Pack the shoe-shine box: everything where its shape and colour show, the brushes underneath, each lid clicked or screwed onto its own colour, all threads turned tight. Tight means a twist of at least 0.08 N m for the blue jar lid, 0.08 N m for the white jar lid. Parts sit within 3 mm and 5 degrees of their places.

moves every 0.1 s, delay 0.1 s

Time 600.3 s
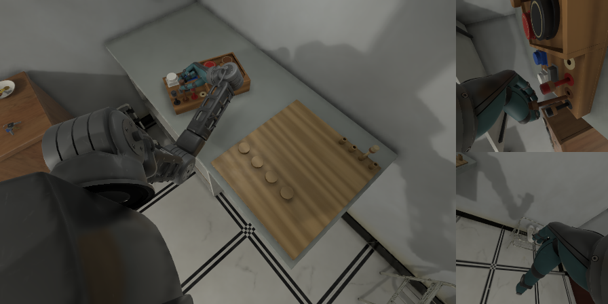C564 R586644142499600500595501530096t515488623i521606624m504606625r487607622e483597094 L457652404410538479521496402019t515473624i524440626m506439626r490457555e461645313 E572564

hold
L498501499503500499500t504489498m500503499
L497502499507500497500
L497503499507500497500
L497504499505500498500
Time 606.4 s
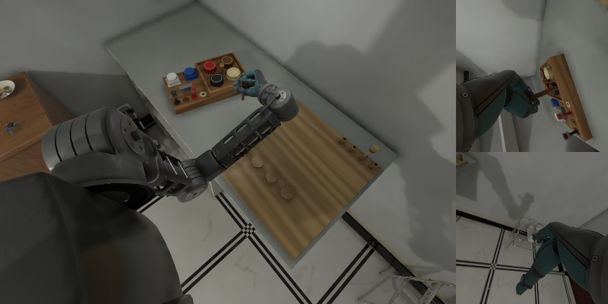C564 R586644142499600500595501530096t515488623i521606624m504606625r487607622e483597094 L513636383417542536460499408000t515460624i524451625m506451624r490458558e471646301 E572564

L547503482499515500500t502493498r500499499e507496510
L547504482499515500500t502494498e509496508
L546504483498515500500t502493498i499502499e511495511
L547504482498515500500t502492497e513494511
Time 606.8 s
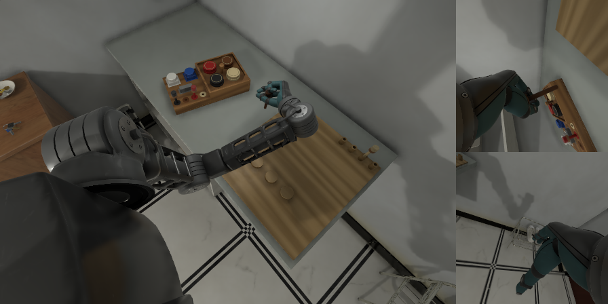C564 R586644142499600500595501530096t515488623i521606624m504606625r487607622e482597094 L533638376426541552441497419000t515461624i523452625m506452624r490457557e474645305 E572564

L546504482498514500500t502493498e513492514
L545505483498514500500t502492498e513491515
L544506484498514500500t502491498i499503499m500502499e513490516
L544507484499514500500t502490497e515491509
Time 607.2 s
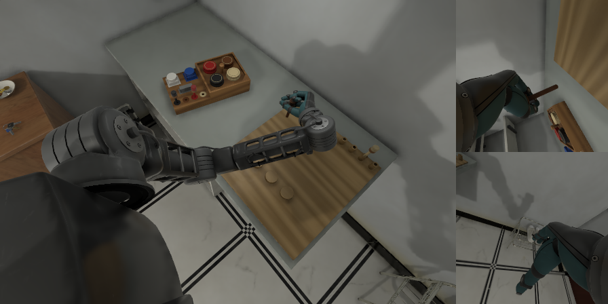C564 R586644142499600500595501530096t515488623i521606624m504606625r487607622e483597094 L554640369438542566425494434000t515461624i523452625m506452624r490457556e480641311 E572564

L543508483499514500500r500500499e516490509
L542509483498514500500i499505498e516490508
L541509485498514501500
L541510485498514500500
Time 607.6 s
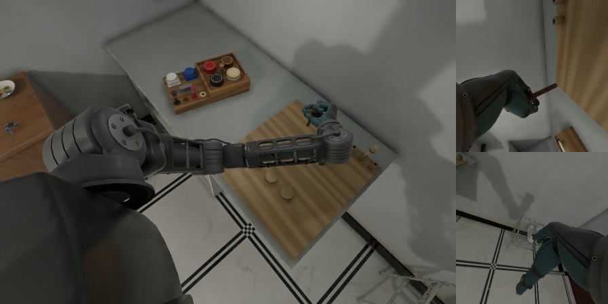C564 R586644142499600500595501530096t515488623i521606624m504606625r487607622e482597094 L573643362452543576414492450000t516460624i524451625m506452624r490457556e487637315 E572564

L542511484498514500500e517489504
L541511485498513500500e518487506
L540510487499513500500e518485506
L537512486499512500500e517486504
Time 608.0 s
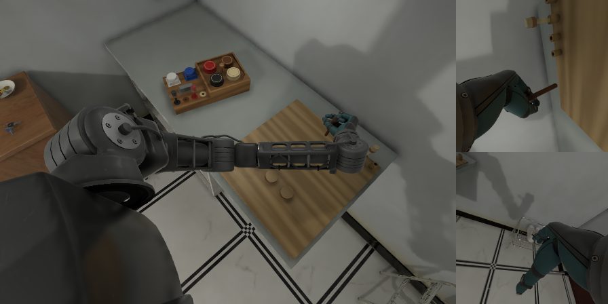C564 R586644142499600500595501530096t515488623i521606624m504606625r487607622e483597094 L591648356467545583406490468000t515460624i524452625m506452624r490457555e495632315 E572564

L531513488498510500500
L521514492498508500500
L511515496
L504512499500502500500t501494498i499503499m500501500
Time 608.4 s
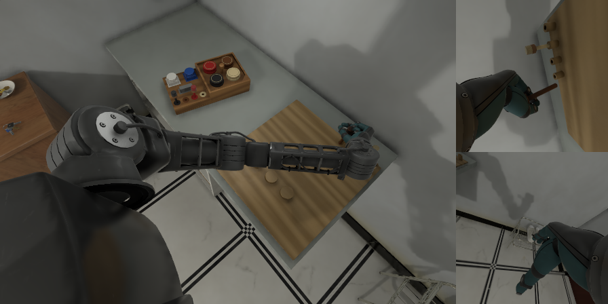C564 R586644142499600500595501530096t515488623i521606624m504606625r487607622e482597094 L605653351480546586402489483000t515460624i524452625m506452624r490457555e501628315 E572564

L501505499r500500501
Li499502499
hold
hold
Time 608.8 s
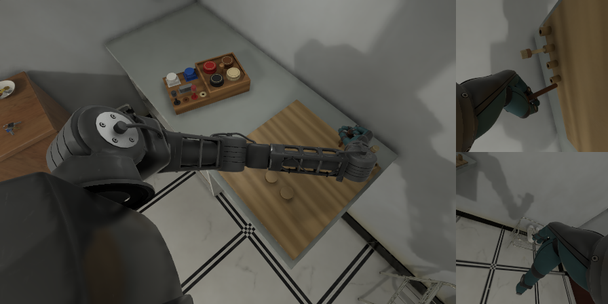C564 R586644142499600500595501530096t515488623i521606624m504606625r487607622e483597094 L606656350481546587402489484000t516460624i524452625m506452624r490457556e502628314 E572564

B505502500
B516507500
B528511500
B533512500
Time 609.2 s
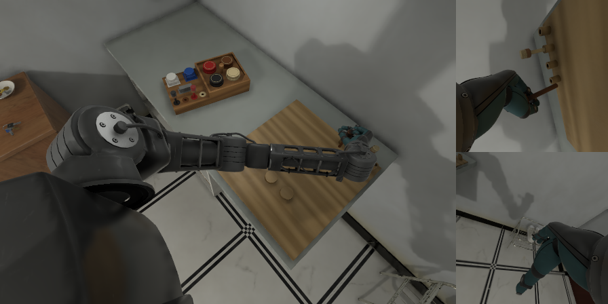C564 R587644144499600500595501530096t515488623i521606624m504606625r487607622e487597098 L607657352481546587402489484000t515461624i524452625m506452624r490457556e506628318 E572564

B526510500
B512505500
hold
hold
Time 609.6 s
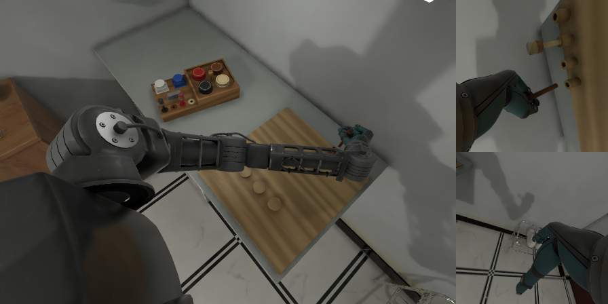C563 R585645140499600500596501529096t515488623i521606624m504606625r487607622e480597091 L606656348482546587402490485000t515461624i524452625m506452624r490457556e500629312 E572564

hold
hold
hold
hold
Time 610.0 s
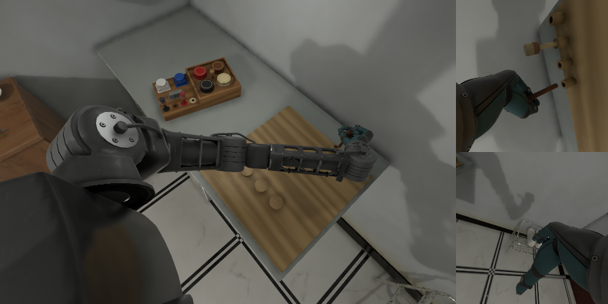C563 R585643134499600500595501530096t515488623i521606624m504606625r487607622e482596086 L605655342481546587402490484000t515461624i524452625m506452624r490457556e501627306 E572564

hold
hold
hold
L501503502502500502500
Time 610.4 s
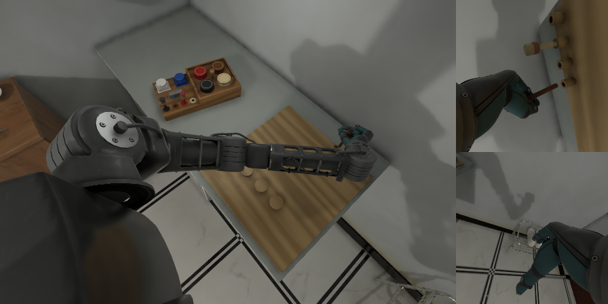C563 R585643134499600500595501530096t515488623i521606624m504606625r487607622e482596086 L605655342481546587402489484000t515461624i524452625m506452624r490457556e501627306 E572564

L502506503504500503500
L503507503504500503500
L503507503504500503500
L502507502
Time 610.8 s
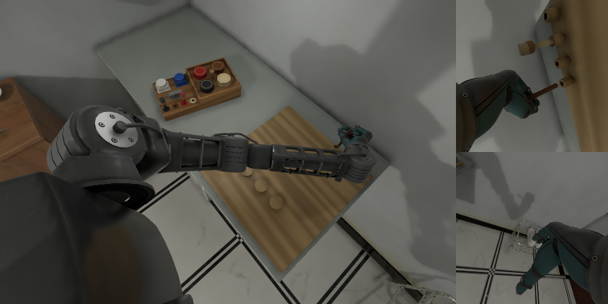C563 R585643134499600500595501530096t515488623i521606624m504606625r487607622e482596086 L606657343480542589402487484000t515461624i524452625m506452624r490457556e503626305 E572564

L501506500
hold
L500501500
hold
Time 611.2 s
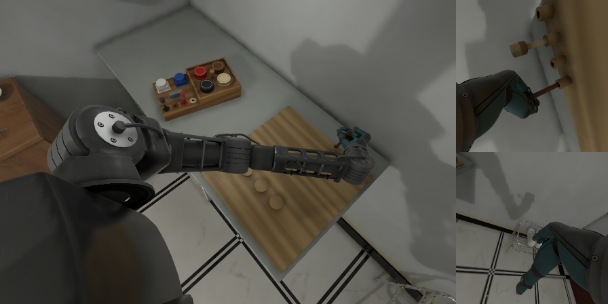C563 R585643134499600500595501530096t515488623i521606624m504606625r487607622e482596086 L606659343479539590402486483000t515461624i524452625m506452624r490457556e504626304 E572564

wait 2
L499501500
hold
L500502500501500501500
L500502500
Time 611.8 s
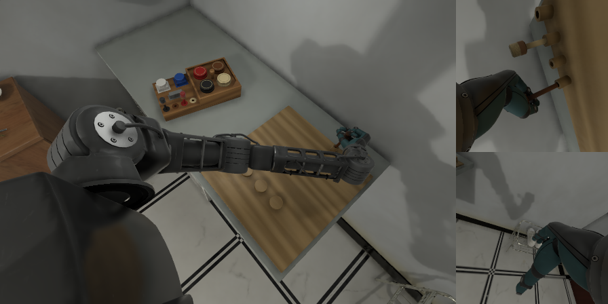C563 R585643134499600500595501530096t515488623i521606624m504606625r487607622e482596086 L606660344479539590402486483000t515461624i524452625m506452624r490457556e503626305 E572564

L501503500500500500500
L500504500
L500504500
hold
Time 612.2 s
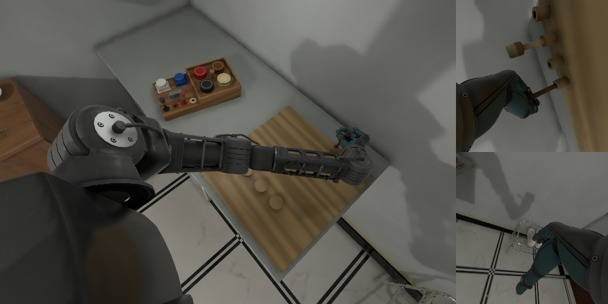C563 R585643134499600500595501530096t515488623i521606624m504606625r487607622e482596086 L606661344479539590403485483000t515461624i524452625m506452624r490457556e504626304 E572564

hold
hold
L500501500
L500503500
L500505500
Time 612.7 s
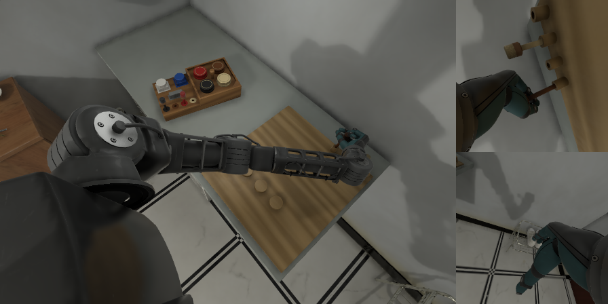C563 R585643134499600500595501530096t515488623i521606624m504606625r487607622e482596086 L606662344479539590403485483000t515461624i524452625m506452624r490457556e504626304 E572564

L500505500
L500505500
L500505500
L500505500
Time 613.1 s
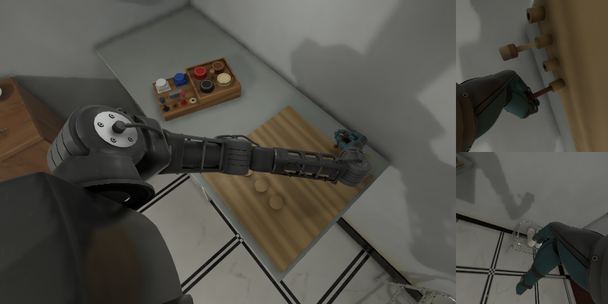C563 R585643134499600500595501530096t515488623i521606624m504606625r487607622e482596086 L606664343479539590403485483000t515461624i524452625m506452624r490457556e504626303 E572564

L500505500
L500505500
L500505500
L500504500
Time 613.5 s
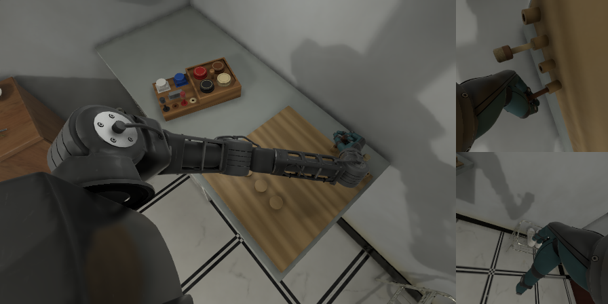C563 R585643134499600500595501530096t515488623i521606624m504606625r487607622e482596086 L606666343479539590403485483000t515461624i524452625m506452624r490457556e504626303 E572564

hold
hold
Lt501495499i499501500
Lt500498500i500501500m500501500
Lt500501500i500499500m500499500
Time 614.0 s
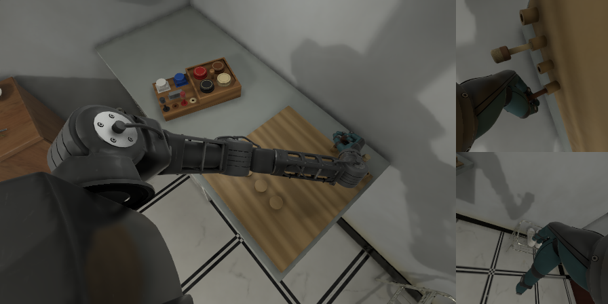C563 R585643134499600500595501530096t515488623i521606624m504606625r487607622e482596086 L606667343479539590403485483000t515461624i524451625m506452624r490457556e505626303 E572564

Lt500503500i500497501m500496500
Lt500505500i500493502m500494500
Lt500517500i500481500m500482501r500502504
Lt500515500i500478499m500484501r500501505
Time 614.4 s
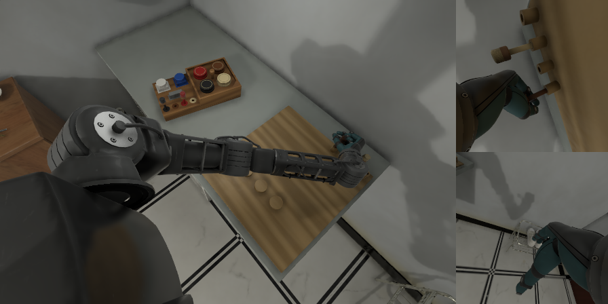C563 R585643134499600500595501530096t515488623i521606624m504606625r487607622e482596086 L606667343479539590403485483000t515464624i524449626m506449624r490457556e505626303 E572564

Lt500508500i499488498m500487501r500501507
Li500495499r500501505
L499501500t500498500r500501506
L499499500r501501507
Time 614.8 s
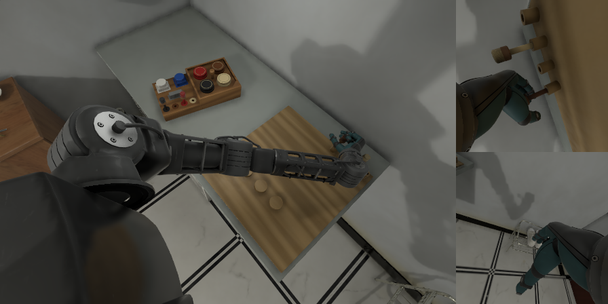C563 R585643134499600500595501530096t515488623i521606624m504606625r487607622e482596086 L606667343479539590402485483029t515476624i523431625m506432625r490459563e505626303 E572564

L499490500r501501507
L499478501r501501506
L500467501r500500499
L501464500r500500496
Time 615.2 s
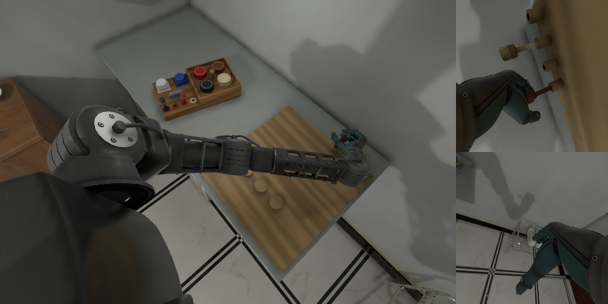C563 R585643134499600500595501530096t515488623i521606624m504606625r487607622e482596086 L606660344479539590402485483028t515475624i524432625m506432626r491460571e503626305 E572564

L501469499
L500477500
L499487501
hold
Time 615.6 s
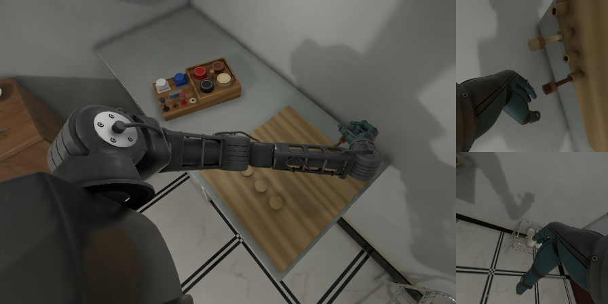C563 R585643134499600500595501530096t515488623i521606624m504606625r487607622e482596086 L606649343479539590402485483028t515475624i524432625m506432626r491460567e503625306 E572564

L500500500
hold
hold
hold
Lt500501501i500498501m500501499
